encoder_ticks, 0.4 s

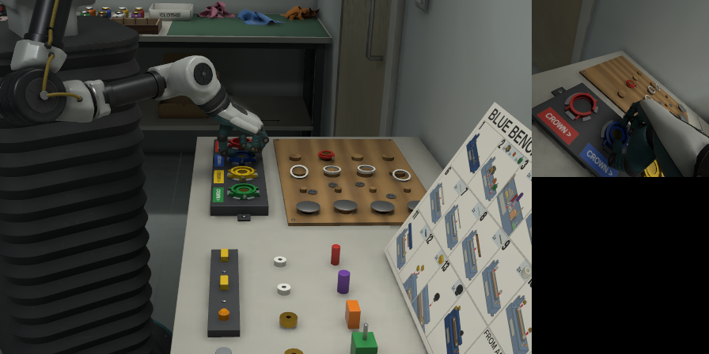R joints -34 19 127 -2 -58 37, 282 -304 23, 4 7 -100, 95 -32 2, 14, tips 18 26 106, 18 67 108, 6 43 68, -10 41 61, -22 40 55. Torso joints 457. Base. Camera -411 -1452 551, 50 77 -39, 84 -54 2
1662,2269,3497,2027,1393,2470,14,18,26,106,18,67,108,6,43,68,-10,41,61,-22,40,55,457,0,0,2048

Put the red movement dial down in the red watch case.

1665,2327,3520,2080,1378,2457,17,17,24,106,18,69,108,6,43,73,-10,41,63,-22,40,56,457,0,0,2048
